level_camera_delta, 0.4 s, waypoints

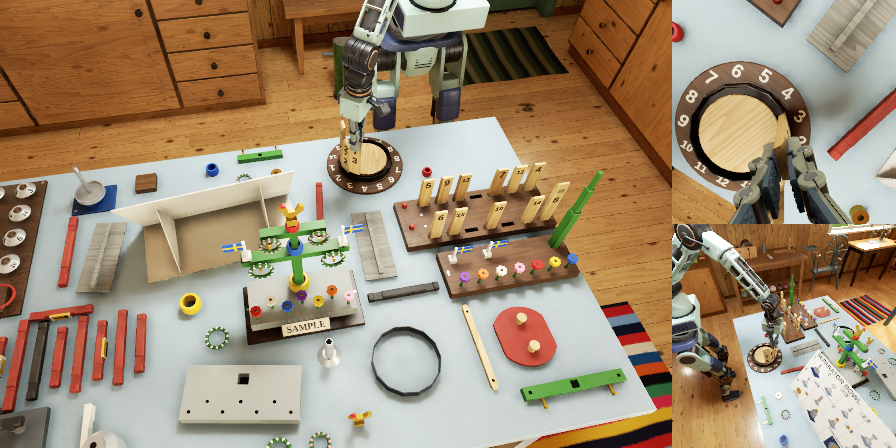R 58 967 971, 0 100 0, -47 0 -88, 9. Base. Camera 1108, 0 81 58, 100 0 0

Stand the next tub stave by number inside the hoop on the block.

R500521504499502501491 B500500500
